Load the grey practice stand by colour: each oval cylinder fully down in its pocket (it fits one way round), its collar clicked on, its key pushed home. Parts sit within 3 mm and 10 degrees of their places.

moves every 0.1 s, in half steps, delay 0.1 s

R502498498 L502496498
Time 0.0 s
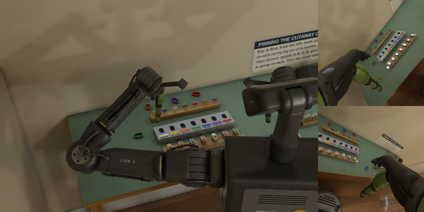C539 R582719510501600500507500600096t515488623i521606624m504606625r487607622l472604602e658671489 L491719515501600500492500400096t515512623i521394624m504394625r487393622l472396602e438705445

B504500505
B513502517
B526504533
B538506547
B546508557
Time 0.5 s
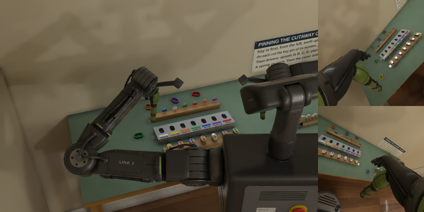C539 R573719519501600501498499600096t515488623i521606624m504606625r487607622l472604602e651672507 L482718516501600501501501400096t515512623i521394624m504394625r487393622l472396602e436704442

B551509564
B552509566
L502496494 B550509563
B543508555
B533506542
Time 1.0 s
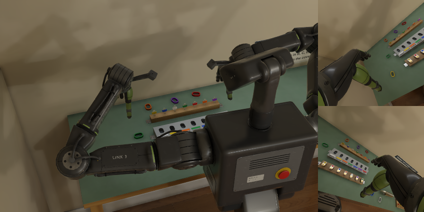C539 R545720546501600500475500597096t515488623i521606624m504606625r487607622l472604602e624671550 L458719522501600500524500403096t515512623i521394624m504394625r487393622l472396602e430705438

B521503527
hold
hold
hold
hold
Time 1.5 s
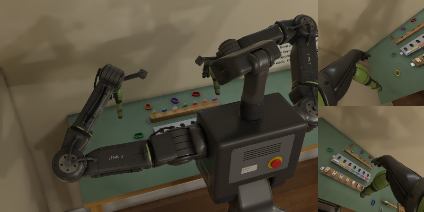C539 R540719548500600501470499596096t515488623i521606624m504606625r487607622l472604602e618671557 L454718520501600501528500404096t515512623i521394624m504394625r487393622l472396602e429705436

hold
hold
hold
hold
hold
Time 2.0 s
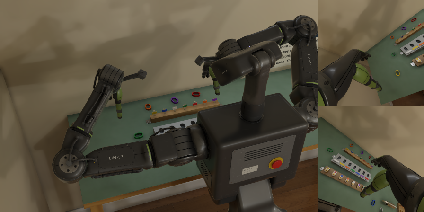C539 R539719550501600500471500596096t515488623i521606624m504606625r487607622l472604602e618672557 L453719521501600500529500404096t515512623i521394624m504394625r487393622l472396602e429705436

L504496498 E498500
E483500
E458500
E438500
E438500
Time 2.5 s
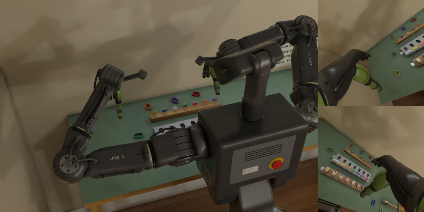C539 R539719549501600500471500596096t515488623i521606624m504606625r487607622l472604602e618671557 L453719521501600500529500404096t515512623i521394624m504394625r487393622l472396602e429705436

E457500
hold
R503498499
hold
hold
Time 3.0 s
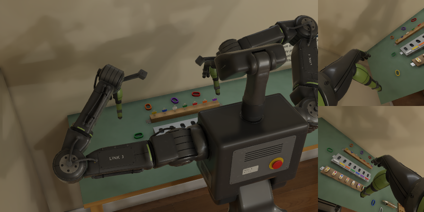C539 R539719549501600500471500596096t515488623i521606624m504606625r487607622l472604602e618671557 L453719521501600500529500404096t515512623i521394624m504394625r487393622l472396602e429705436

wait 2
R502500499 L504498499
R502508499e498510499 L504506499e500510500
R502522499e498524499 L502522499e500526500
R503538497e498538499 L502538499e498548506
R502548499e498546501 L502546499e493592529
R502550499e497548503 L502550499e493596531
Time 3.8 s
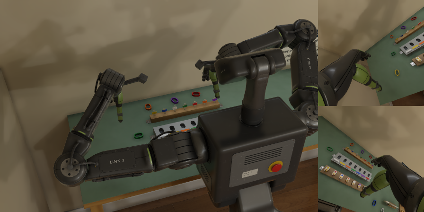C539 R539726549501600500470500596096t515488623i521606624m504606625r487607622l472604602e618679558 L453725521501600500529500404096t515512623i521394624m504394625r487393622l472396602e428716439

R502548501e499546502 L502548499e497572516
R504542499e500542500 L502542499e500546500
R505540497e500540500 L503538497e501540498
R503536497e498538499 L503532497e501536498
R502536499e498540499 L502536499e500538500
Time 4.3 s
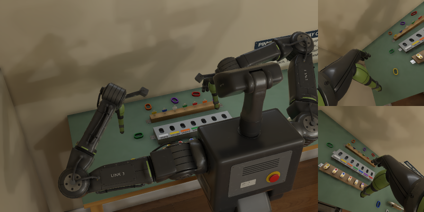C539 R540739549501600500471500596096t515488623i521606624m504606625r487607622l472604602e618691558 L453738521501600500529500404096t515512623i521394624m504394625r487393622l472396602e428731441

R502532501e499538498 L502532501e503512484
R502520501e501528496 L502520501e508474465
hold
hold
hold
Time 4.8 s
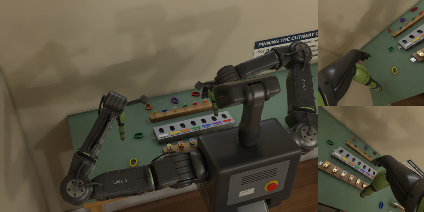C539 R540744549501600500470500596096t515488623i521606624m504606625r487607622l472604602e618696557 L453744520501600500529500404096t515512623i521394624m504394625r487393622l472396602e429730436

hold
hold
hold
Li501500500r500507501l500501500
Li502500500m501500500r500533498l502518507
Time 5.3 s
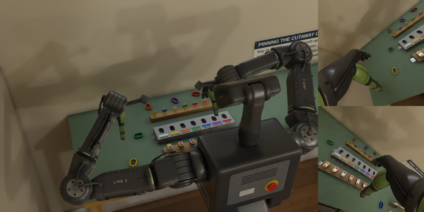C539 R539744549501600500470500596096t515488623i521606624m504606625r487607622l472604602e618696557 L453744521501600500529500404096t515512623i521394624m504394625r487395622l472396602e429730436

Lm502500500r502561474l505549500
Li502500500r502554453l507562474
Lr504530452l505543455
Lr502507473l503515462
Lr500501492l501500480
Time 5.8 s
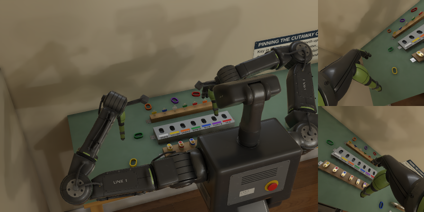C539 R539744549501600500471500596096t515488623i521606624m504606625r487607622l472604602e618697557 L453744521501600500529500404096t515512623i524395624m506394625r490460572l478462567e429730436

Lr500500495
Ll501500496
Ri501500500r500494501l500499500 Lr500499497
Ri502500500m501500500r500467498l502482507 Lr500500498l500500499
Rm502500500r502438474l505451500 Lr500500499
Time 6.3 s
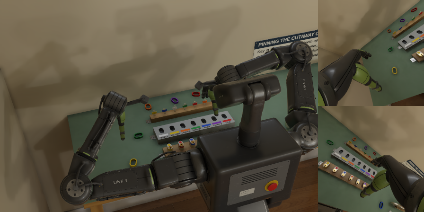C539 R539744549501600500471500596096t515488623i522605624m504606625r487584622l473593607e618697557 L453744521501600500529500404096t515512623i524395624m506394625r490460566l479461560e429730436

Ri502500500m502500500r502445453l507438474
Rr503470452l505457455
Rl503485459
Rl500500480
hold
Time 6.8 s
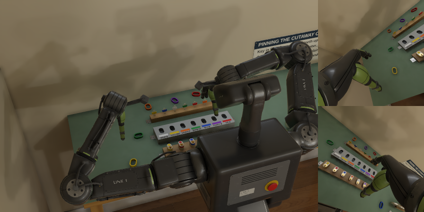C539 R539744549501600500471500596096t515488623i524605624m506606625r490539570l478539562e618697557 L453744521501600500529500404096t515512623i524395624m506394625r490460566l479461559e429730436

Rr501500498l500500498
R501502496498500501500
R498506491491502503500r500500498
R496510484484502506500r500501498
R495514475477502508500e505510506
R493518469470504510500e507510504
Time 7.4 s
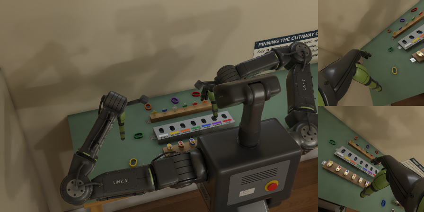C539 R538746546498600492471507596096t515488623i524605624m506606625r490540567l478539560e618699558 L453744521501600500529500404096t515512623i524395624m506394625r490460566l479461559e429731437

R491520462463508512500e508514507
R487518452454510513500e510520509 Le501494496
R484512443447514515500e510522509
R481504438442516518500e512528510
R480496435436520518500e515532511 Le500498500
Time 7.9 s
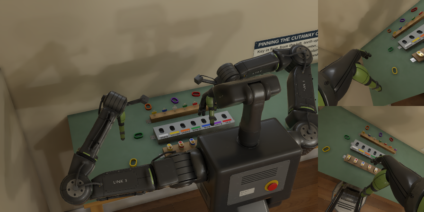C539 R534750532484587454477542588096t515488623i524605624m506606625r490540567l478539560e621704560 L453744521501600500529500404096t515512623i524395624m506394625r490460566l479461559e429730436

R475484436428526518500e517534512
R473468438420530517500e517538512
R468452447413536518500e520542510 Le501498498
R466438460408540514500e520542508
R465426479400544512500e523544507
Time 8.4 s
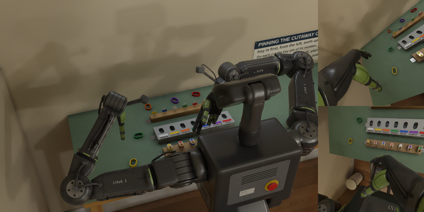C539 R525741514454532418486589543096t515488623i524605624m506606625r490540567l478539560e626714563 L453744521501600500529500404096t515512623i524395624m506394625r490460566l479461559e429730436

R463416504397548509500e524546505
R462412535393550503500e524550505 Le501496498
R466416565387552499500e524550503
R472430594382554496500e527550500 Le499502502
R478450621378556495500e528552496
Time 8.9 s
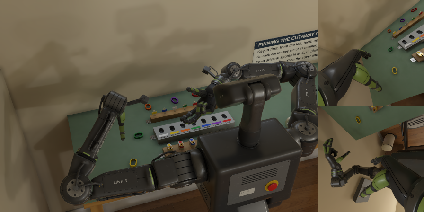C539 R513716523420460456483587453096t515488623i524605624m506606625r490540567l478539560e632726564 L453744521501600500529500404096t515512623i524395624m506394625r490460566l479461559e429731436

R488474645375556492500e529552494
R500500659378556490500e528548492 Le499502502
R509510649394552493500e523534492
R518512635412550494500
R527520619425548492500
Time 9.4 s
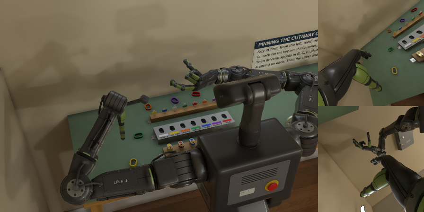C539 R510713566417469546449510414096t515488623i524605624m506606625r490540567l478539560e639735562 L453744521501600500529500404096t515512623i524395624m506394625r490460566l479461559e429730436

R535538607428546489500e517512493
R541556592429544485500e514514494
R547572573431538479500e515510492
R550574550436532477500e514506494 Le501496498
R551576530439528473500e512504493
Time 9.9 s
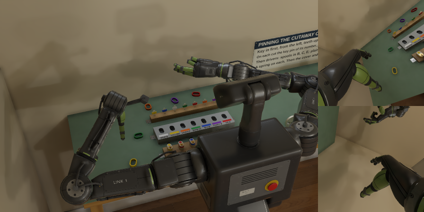C539 R521729592442524578419473448096t515488623i524605624m506606625r490540567l478539560e643737560 L453744521501600500529500404096t515512623i524395624m506394625r490460566l479461559e429731437

R553574510440522471500e512502495
R552574493442516470500e510502495
R553568478446510471500e510502495
R550560465448506472500e510502495
R549550456452502473500e507500496
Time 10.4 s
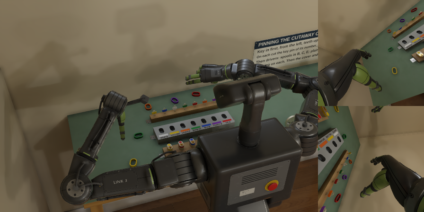C539 R536751592468574559405478477096t515488623i524605624m506606625r490540567l478539560e647738558 L453744521501600500529500404096t515512623i524395624m506394625r490460566l479461559e429731437

R547542449456498474500e507500496
R547532447458496475500e507500496
R543522448461494478500 Le501494496
R540516449466492481500
R537510453472490483500
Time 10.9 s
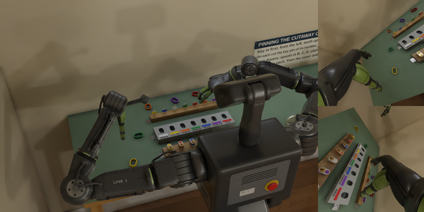C539 R548762577487596524402492479096t515488623i524605624m506606625r490540567l478539560e649738557 L453744521501600500529500404096t515512623i524395624m506394625r490460566l479461559e429730436

R532506455476490484500
R528500462479492487500
R524498470482494490500
R520498477485494493500
R513498485491496495500
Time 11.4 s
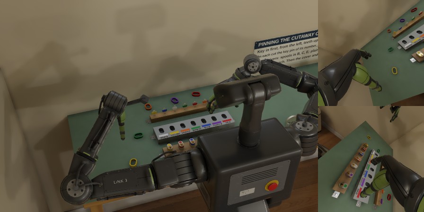C539 R557763566498600504404499473096t515488623i524605624m506606625r490540567l478539560e650738557 L453744521501600500529500404096t515512623i524395624m506394625r490460566l479461559e429730436

R509498492495498496500
hold
hold
R501500498
hold
R499500498t500505501i500493501m500494500
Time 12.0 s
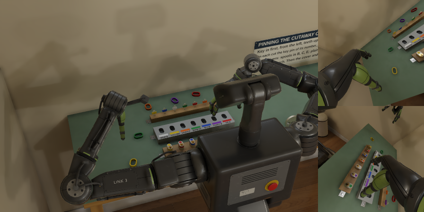C539 R558763564500600500404501471096t515488623i524605624m506606625r490540567l478539560e650738557 L453744521501600500529500404096t515512623i524395624m506394625r490460566l479461559e429730436

R483508488t500512501i500485501m500488500
R463520476499498502500t500513501i500486501m500488500
R446530465t500513500i500489500m500488500
R434538457t500512500i500489500m500488500
R428542455t500513500i500489500m500488500
